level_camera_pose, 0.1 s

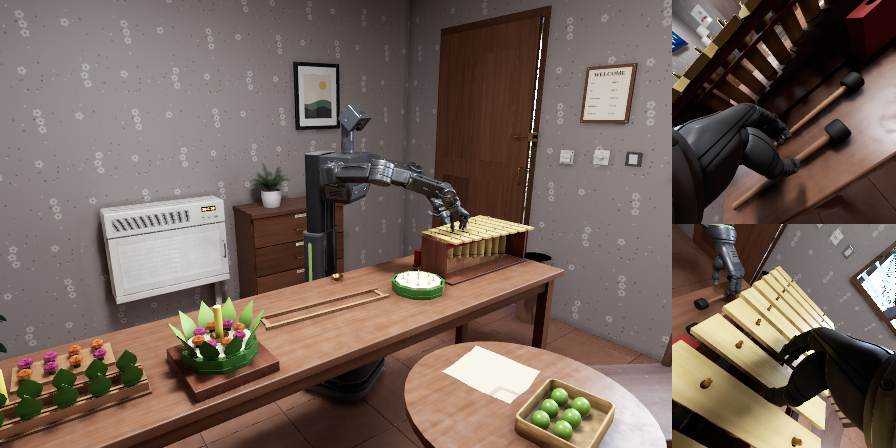R 534 507 1842, 2 100 1, 83 -2 56, 42, tips 13 12 105, 20 66 105, 5 67 106, -9 36 47, -18 35 43. L 580 652 2142, -4 100 -2, -56 0 83, 28, tips 12 -19 104, 20 -59 105, 5 -59 105, -9 -34 55, -18 -33 50. Base. Camera 1488, 0 25 97, 100 1 0
R634627711502600501583498556042t500500500i500500500m500500500r500500500l500500500 L645663785496600498444500583028t500500500i500500500m500500500r500500500l500500500 B500500500

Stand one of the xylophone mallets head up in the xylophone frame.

R622621704502600501583498556042i500501500r500499504l500499503 L645664786497600498444500583028
